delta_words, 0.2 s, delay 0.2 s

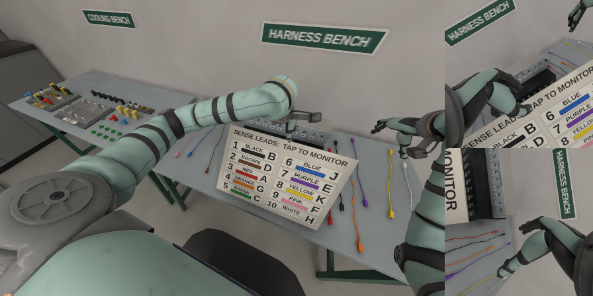R 480 325 294, 40 92 5, -11 -1 99, 81, tips 13 -10 103, 18 89 104, 3 90 105. L 212 331 339, 31 94 -14, -42 0 -91, 37, tips 13 -15 104, 18 -64 105, 4 -65 105. Base. Head 25 48. Camera 636, -1 76 65, 100 1 0

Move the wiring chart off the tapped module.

R right 0t500500500i500500500 L down 50 away 1 tipaway 0 open 3t500502500i500499500m500500500 B500500500
